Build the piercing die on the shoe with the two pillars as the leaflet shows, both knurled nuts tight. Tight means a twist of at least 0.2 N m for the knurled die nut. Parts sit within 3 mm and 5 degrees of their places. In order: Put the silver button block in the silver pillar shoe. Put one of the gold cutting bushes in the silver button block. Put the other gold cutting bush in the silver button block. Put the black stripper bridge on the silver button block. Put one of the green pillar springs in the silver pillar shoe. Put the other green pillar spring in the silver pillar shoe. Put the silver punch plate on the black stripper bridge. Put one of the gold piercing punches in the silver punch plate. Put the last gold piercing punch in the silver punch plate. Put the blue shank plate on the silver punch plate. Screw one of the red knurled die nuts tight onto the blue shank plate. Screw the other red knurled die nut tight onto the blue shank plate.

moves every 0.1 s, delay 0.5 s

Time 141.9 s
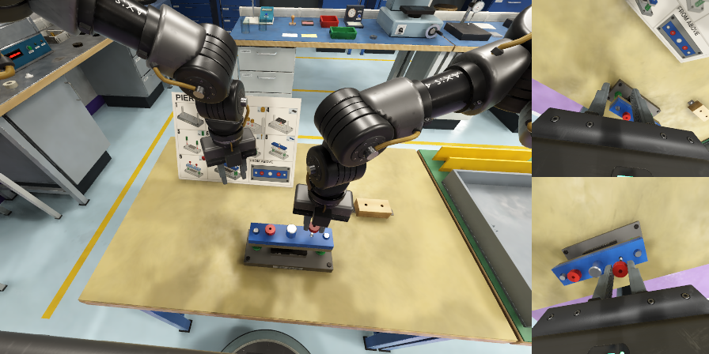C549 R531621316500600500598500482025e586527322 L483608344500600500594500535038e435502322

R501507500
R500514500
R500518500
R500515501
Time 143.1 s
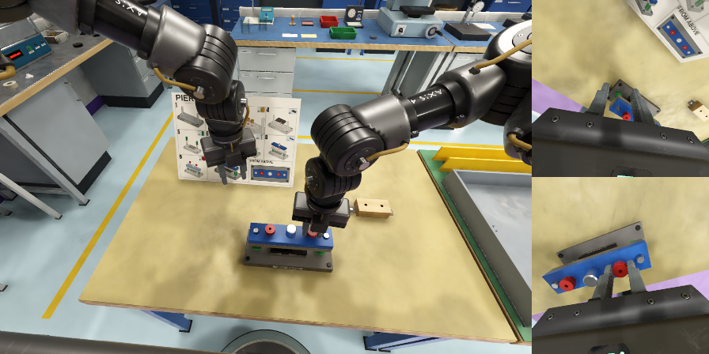C549 R531627317500600501598500482025e586533324 L483608344500600500594500535038e436502323

R499501500500565500500e496494499
R499501500500566500500e494488498
R499501500501567500500
R499501500501566500500
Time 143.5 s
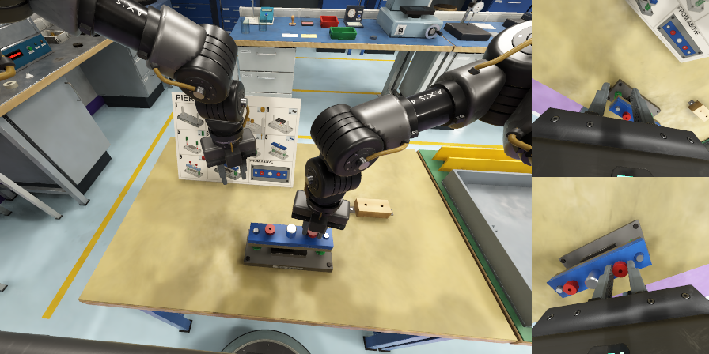C549 R531627317500600500588500453025e586533324 L483608344500600500594500535038e436502323

R499501500500566500500
R499501500500566501500e503505501
R499501500501566501500
R499501500501566500500
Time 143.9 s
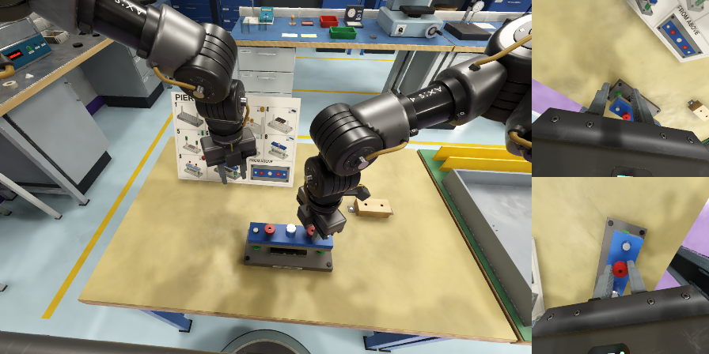C549 R531627317501600500519500402025e585531323 L483608344500600500594500535038e435502323

R499501500501566500500e501504501
R499501500500566500500e497493499
R500501500501566500500e497490499
R500501500501566500500
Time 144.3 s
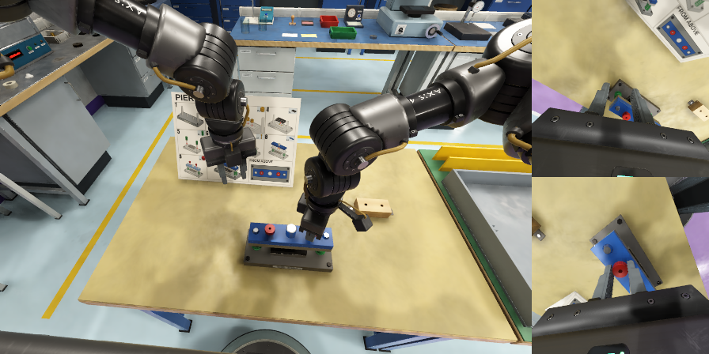C549 R531627317500600500436500423025e585533324 L483608344500600500594500535038e435502323

R500501500500565500500e500501500
R500501500500565501500
R500501500500566500500
R500501500500565500500
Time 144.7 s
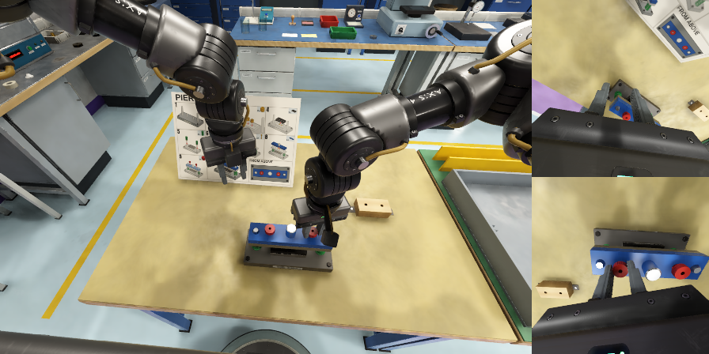C549 R531627317500600500400500502025e585531323 L483608344500600500594500535038e435502323

R500501500500566500500e501504501
R500501500500566500500
R500501500501566500500e499495500
R500500500501566500500e498491499
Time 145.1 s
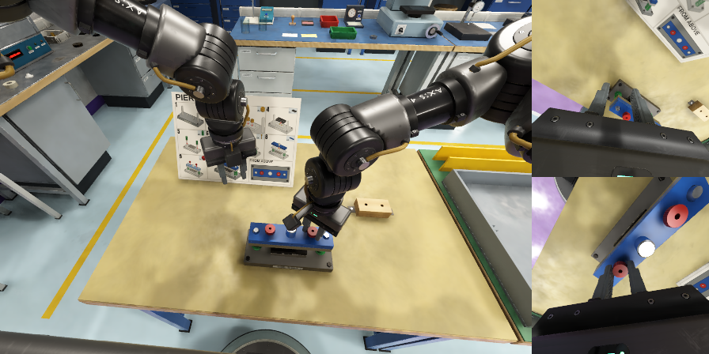C549 R531627317500600501438500579025e585532323 L483608344500600500594500535038e435502323

R500500500501562500500e497493499
R500500500500541500500
R500500500500518500500
hold
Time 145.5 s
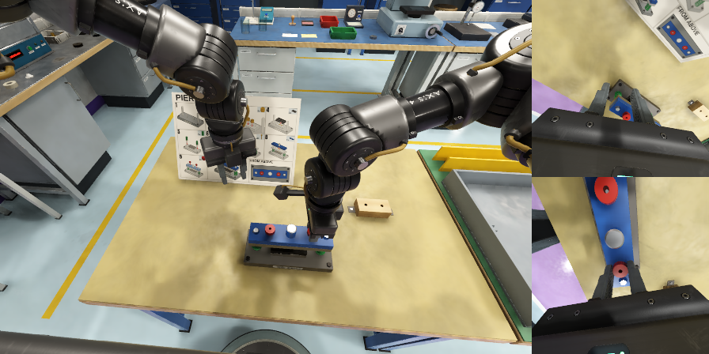C549 R531627317501600500522500597025e586533324 L483608344500600500594500535038e435502323

hold
R500500500500500500510
hold
hold
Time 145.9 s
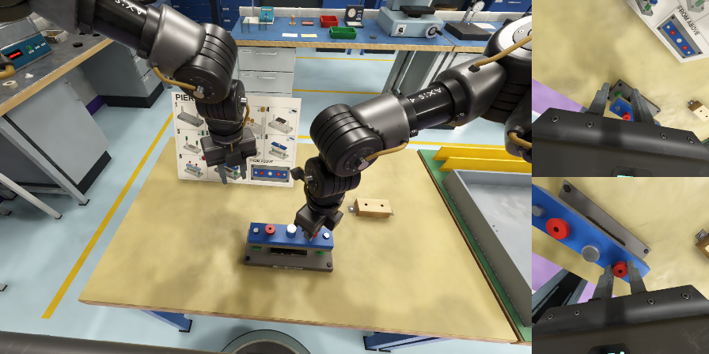C549 R531627316501600500573500569025e585531323 L483608344500600500594500535038e435502322

hold
R500500500500496500500
R500499500500477500500
R500499500500456500500e498494499
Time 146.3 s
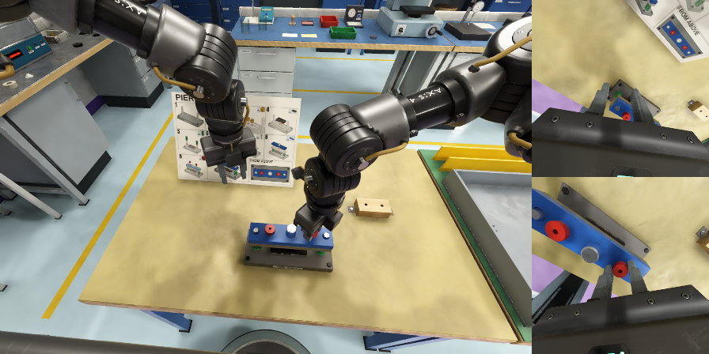C549 R531627317501600500573500568035e585532323 L483608344500600500594500535038e435502322

R500499500500443500500
R500499500500440500500
R499499500500439500500
R500499500500439500500e498495499
R500500500500439500500
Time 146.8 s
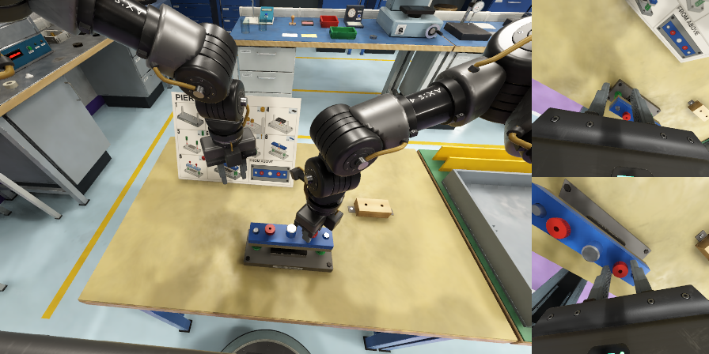C549 R531627317500600500559500581035e585531323 L483608344500600500594500535038e435502322

R500500500500439500500
R500500499500439500500e498495499
R500500500500439500500
R500500500500439500500
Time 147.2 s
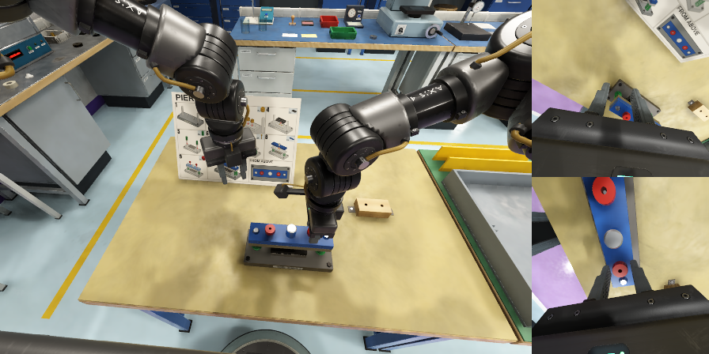C549 R531627317500600500482500598035e584529323 L483608344500600500594500535038e435502323

R500500500500440500500
R500500500500440500500e498495499
R500500500500439500500
R500500500500439500500
